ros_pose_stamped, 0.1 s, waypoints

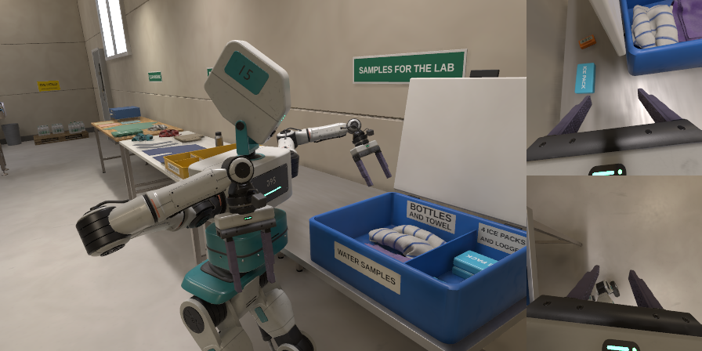R 309 -313 212, 18 -11 -98, -53 -84 0, 69. L 257 655 173, 50 -10 -86, -35 -93 -9, 110. Base. Camera 799 -906 687, -58 77 -28, 81 58 -7
right_pose: {position: {x: 0.3087, y: -0.3128, z: 0.2121}, orientation: {x: 0.955, y: -0.277, z: 0.102, w: 0.028}}
right_gripper: {position: 0.0694}
left_pose: {position: {x: 0.2573, y: 0.6546, z: 0.1729}, orientation: {x: 0.947, y: -0.183, z: 0.265, w: 0.004}}
left_gripper: {position: 0.1098}
base: {forward: 0.0000, left: 0.0000, turn_left: 0.000}

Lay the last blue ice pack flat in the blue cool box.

right_pose: {position: {x: 0.3080, y: -0.3138, z: 0.2122}, orientation: {x: 0.955, y: -0.277, z: 0.102, w: 0.029}}
left_pose: {position: {x: 0.2980, y: 0.7043, z: 0.1470}, orientation: {x: 0.951, y: -0.179, z: 0.251, w: 0.008}}
base: {forward: -0.0001, left: 0.0000, turn_left: 0.000}
